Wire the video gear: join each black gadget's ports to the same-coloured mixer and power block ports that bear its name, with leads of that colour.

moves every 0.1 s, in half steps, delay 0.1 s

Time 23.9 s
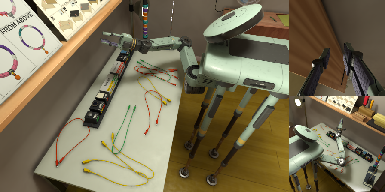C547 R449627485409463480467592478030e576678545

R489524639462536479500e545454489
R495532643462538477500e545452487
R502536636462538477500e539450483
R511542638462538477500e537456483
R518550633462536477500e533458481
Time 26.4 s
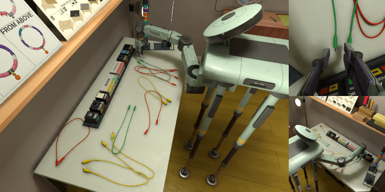C547 R497724583501600500433501426030e578676545

hold
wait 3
R500498502
hold
R500500502
hold
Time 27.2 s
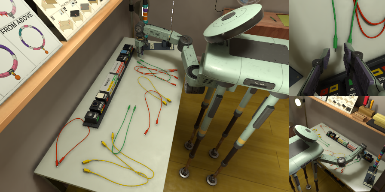C547 R497724583501600500433501425030e577676545

hold
R504508498500500500491
R510518493500502500500
R515532491
R517540491
R514542493500502502500
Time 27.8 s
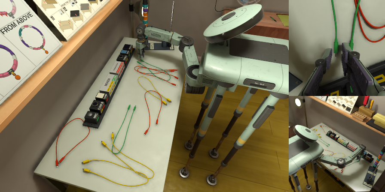C547 R500730582501600500433501426021e581679545

R512542493
R506534496e512512501
R502522500
R500510500
hold
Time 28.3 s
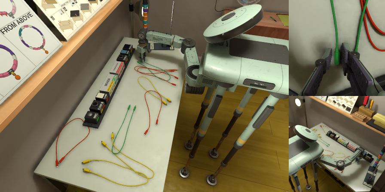C547 R502737581501600500432501427021e584682546

R500502500498500500479
hold
hold
hold
hold
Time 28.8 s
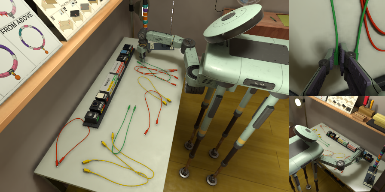C547 R502737581500600500432500427011e584683546

hold
hold
hold
R500484500
R498464500500498500500
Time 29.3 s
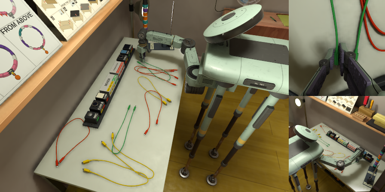C547 R502737581500600500432500427010e584683546

R496432498500486500500
R490412495500470500500e479456494
R463410487502454500500e457452491
R436432479500444500500e431466491
R421478492500446498500e417492490
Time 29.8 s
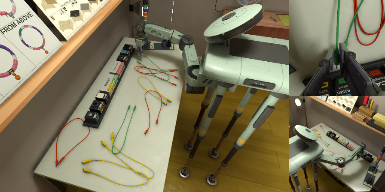C547 R496718579500600500452500412010e580675544

R423522514500454500500e415514492
R446550534502474500500
R473558544502490502500
R493546541
R500530526
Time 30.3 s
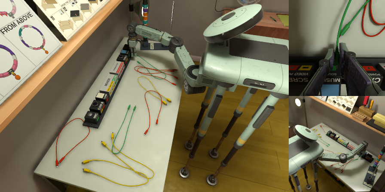C547 R483726586501600499478500402010e560679543

R501514512
hold
R500502502
hold
hold
R496498502
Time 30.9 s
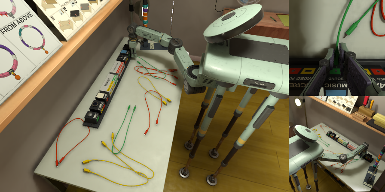C547 R483728587500600500478500403010e560680543

R492496503500500502500
R490498503
R490500503
R490500503
R490500503
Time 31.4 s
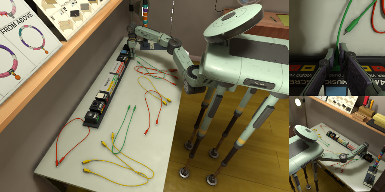C547 R481728588500600500477500403010e558680542

R488498501
R488500501
R486500503
R486500503
R484500503
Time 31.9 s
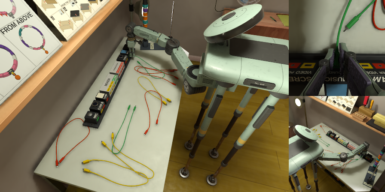C547 R479728589500600500477500403010e555680541

R482500503
R482500503
R482500503
R480500504
R498502500502500502500
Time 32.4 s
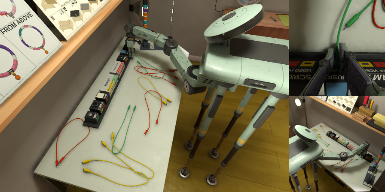C547 R478727589501600499478500403010e551680540

hold
hold
hold
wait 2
R500498498500500502500
R504498498
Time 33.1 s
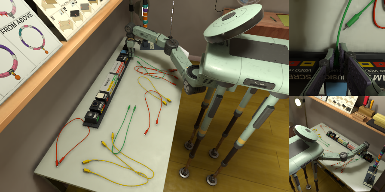C547 R478728589501600500478500403010e553680541

hold
hold
R500498500500500500500
hold
hold
hold
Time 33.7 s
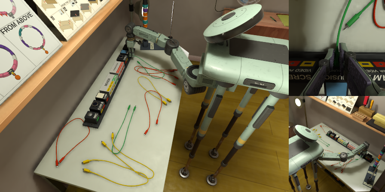C547 R478728589500600501478500403010e554680541

R502498500500500500510
R502498500500500500506
hold
hold
hold
R504490498
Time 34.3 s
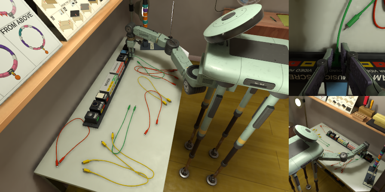C547 R478727589500600501478500403016e554680541

R508474495
R517448491
R527432484500504500514
R544446467500530500500e563470509
R558476445498562500500e591484515
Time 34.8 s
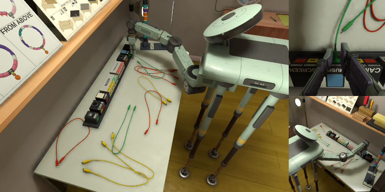C547 R482716586500600501474501403019e558676542

R558514443498576500500e593502515
R543542455498572502500e571516513
R524550472498548500500
R509542487496520500500
R502522496
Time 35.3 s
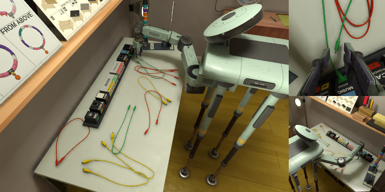C547 R493722575499600501429500429030e577676545

R500510500
R500500502500500500500
hold
R500502500500502500486
R500512498500508500500
R500524496500516500500
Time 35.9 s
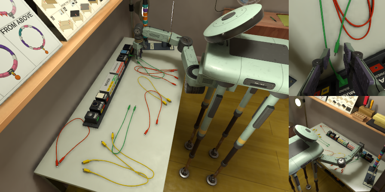C547 R493724575499600500428499431028e578678545

R502542496500526498500
R502552494500532498500e506516502
R500550496500524500500
R500536498500510500500
R500520498
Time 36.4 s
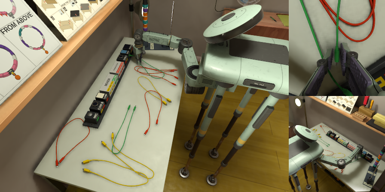C547 R493735574500600501415500447016e579682546

hold
hold
R500500500500500500484
hold
hold
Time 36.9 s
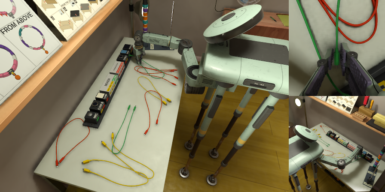C547 R493737574500600500415500447013e579684546

hold
hold
hold
hold
hold
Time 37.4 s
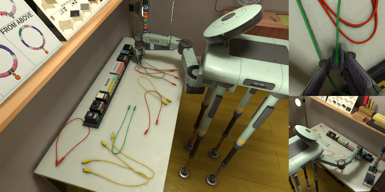C547 R493737574500600500415500447010e579684546

hold
hold
hold
R498500500
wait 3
R500480500
R500458498
R497424488500492500500
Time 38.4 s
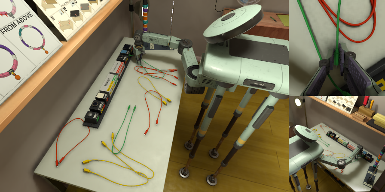C547 R493734574500600500415500447010e579683546

R492406473500484500500e489454493
R477408436500472500500e483452491
R464436402500462500500e479464492
R457470381500458498500e471482494
R452488371498456498500e465492495
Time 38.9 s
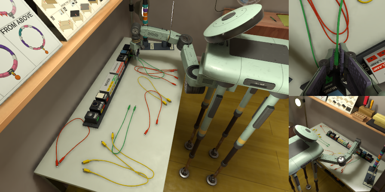C547 R488715558499600501430500429010e576673544

R454500369498458500500e458500495
R452502369498458500500e449498492
R452502369498458500500e439498489
R450508371498460500500e431500485
R447522380498464500500e422508482
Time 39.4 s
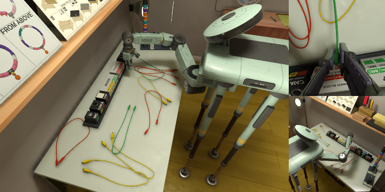C547 R475715524500600500461500408010e564672542

R444536396500472500500e424514480
R452548419e436520483
R461550437498496502500e451522486
R477540460
R486528473
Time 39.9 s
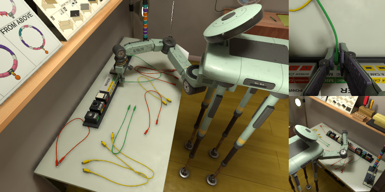C547 R463725502500600500477500403010e546675537

R495514488500500500500
hold
hold
hold
R496500500
R492500503500500502500
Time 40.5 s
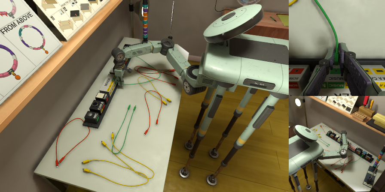C547 R462728499500600500477500403010e544677537

R490500503
R490500505
R488500503
R488500503
R488498503
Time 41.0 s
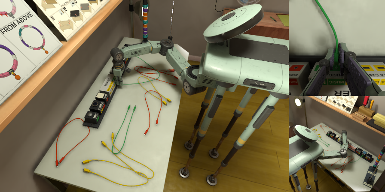C547 R459728500499600500477500403010e542677536

R488498503
R488498503
R488500503
R484500503
R482500503
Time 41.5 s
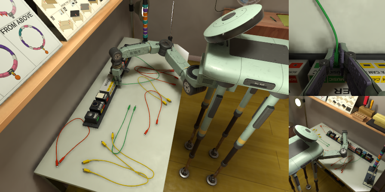C547 R458728501500600500477500403010e540678535

R482500503
R482500503
R498502500500500500500
R498500500500502502500
hold
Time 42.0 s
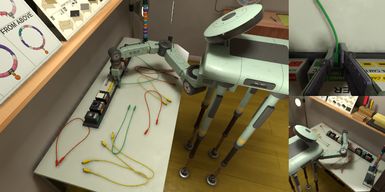C547 R457728501501600500477500403010e539678534

R498500500500500502500
hold
hold
R498500500500500502500
R500500498
R502500498
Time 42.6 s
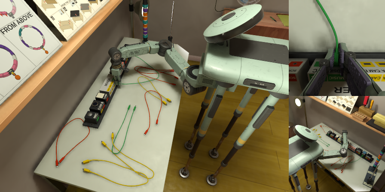C547 R457728501500600500477500403010e540678535

R504500498
hold
R504498498500500500500
hold
R500500500
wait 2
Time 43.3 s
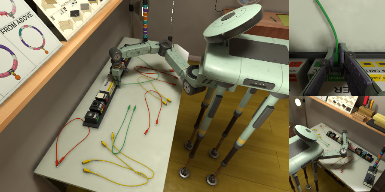C547 R457728501499600500477500403010e540678535

hold
R500500500500500500510
R500500500500500500506
hold
hold
R502498500
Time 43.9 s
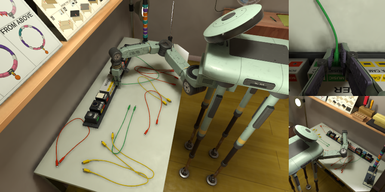C547 R457728501499600500477500403016e540678535

R506486500
R510468495
R510444477
R510430453500502500520e489456483
R504438417504514498500
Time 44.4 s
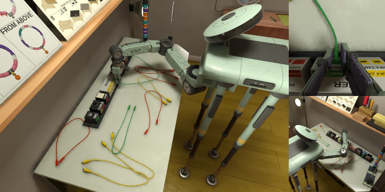C547 R459722499499600500477500403016e541675535

R496466392510530495500
R488488375512540495500e427460437
R486500373514546493500e422462426
R486504373513550491500e417470414
R486504371511550491500e416480404
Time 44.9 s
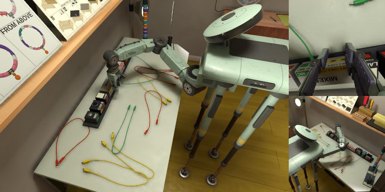C547 R457713472504600508452509413036e526664521

R486504369511550491500e422486398
R488504375511550489500e428494393
R486506373509550487500e433502387
R486506369507552487500e439510382
R486506373507550487500e449516384
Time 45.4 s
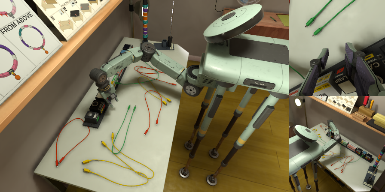C547 R454714438519597514421523444036e506661493

R488504375507548487500e457522381
R488510373505548486500e465530378
R486518375503548486500e475536380
R488530397501538490500
R492542416500524494500
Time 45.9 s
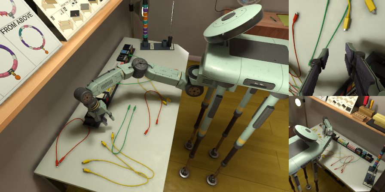C547 R450716405536593507408537484036e495667461

R492544448500512498500
R496538474
R497522492
hold
hold
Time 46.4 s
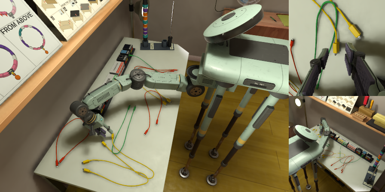C547 R449725393540592503408540495036e493675449

R500500502
R500502502500500500482
R508506501499500514500
R518512501498500530500e510462581
R526522504496500546500e518446605
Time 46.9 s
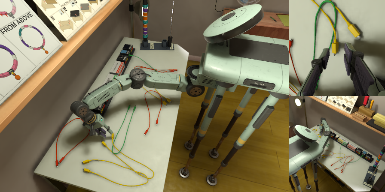C547 R449726393536593503407536495029e493674453

R526534504496500556500
R522540504496500548500
R514534501
R506524500498500504482
R502512498
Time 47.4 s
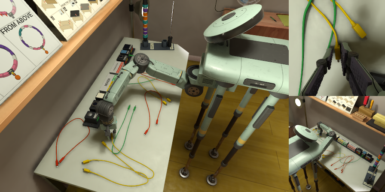C547 R455734394499600500400499494018e497664473

R500504500500500500500
R500500500
hold
hold
hold
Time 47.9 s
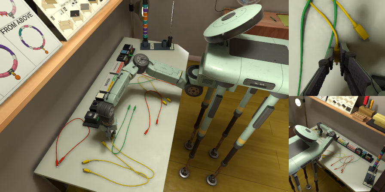C547 R455736394499600500400499494011e497665473

hold
R498500506
R495498514
R492498525
R488498533
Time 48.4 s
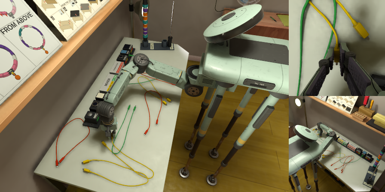C547 R454735395500600500400500494011e497665474

R489500535
R490502531e508494521
R493502519
R497500510
hold
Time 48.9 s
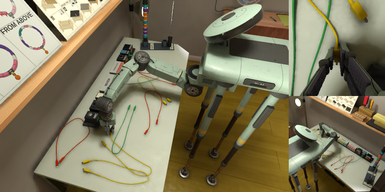C547 R452735402500600500400500494011e499664479

hold
hold
R500500498500500500510
R500500498500500500508
hold
hold
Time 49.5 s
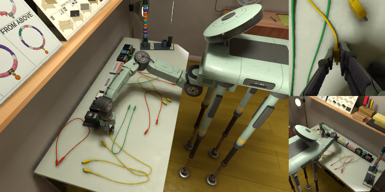C547 R452735402500600500400500494015e499664479

R500494500
R498480500
R492468501501500488500
R482464499501500464500
R476466498502500446517
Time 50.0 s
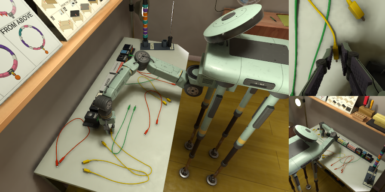C547 R451732403502600501400502494019e499664478

R476474498504500448500
R478482498503498458500
R486490497502498474500
hold
hold
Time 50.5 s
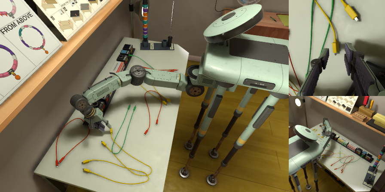C547 R446726402540592502409540494036e493675456

hold
hold
hold
hold
R506514494500492500485
R513530487500486500500
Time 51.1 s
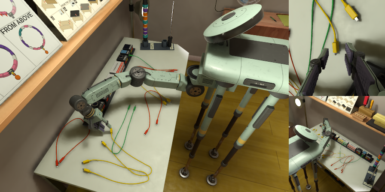C547 R446725402540591502409540494036e493675455

R513540487500486500500e496512494
R508538493500490500500e496510494
R504524496
R504512498
R510502501
